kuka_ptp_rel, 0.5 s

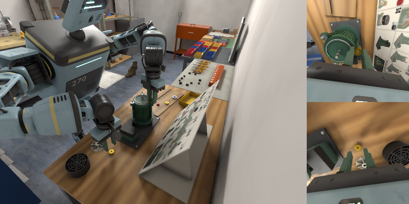R joints 122 50 -98 110 -90 84 -113, 483 -240 56, 0 0 -100, -13 -99 0, 32. L joints 142 5 -110 71 -62 81 131, 554 -4 177, 0 -1 -100, 95 -32 1, 21. Torso joints 380. Base. Camera 821 -518 579, -37 73 -58, 88 47 4

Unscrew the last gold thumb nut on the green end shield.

R: PTP_REL {A1 0.97, A2 0.14, A3 0.70, A4 0.22, A5 1.03, A6 1.13, A7 0.00}
L: PTP_REL {A1 1.70, A2 -0.61, A3 -2.72, A4 -0.06, A5 2.90, A6 -1.59, A7 13.66}
L: GRIP(11.5)
